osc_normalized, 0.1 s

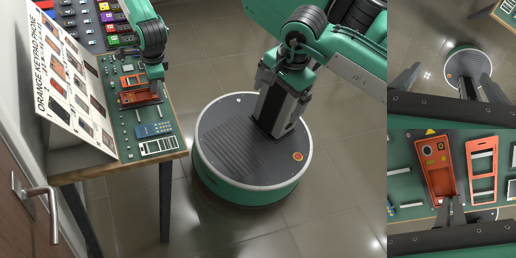R 503 -99 29, 0 0 -100, -35 -94 0, 6. L 398 269 252, 0 0 -100, 0 -100 0, 110. Base. Camera 928 568 893, -40 -43 -81, -79 61 7

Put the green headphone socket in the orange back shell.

[-0.006, 0.003, 0.000, 0.000, 0.000, 0.000, 0.76, 0.000, 0.000, 0.000, 0.000, 0.000, 0.000, -1.00, 0.000, 0.000, 0.000]
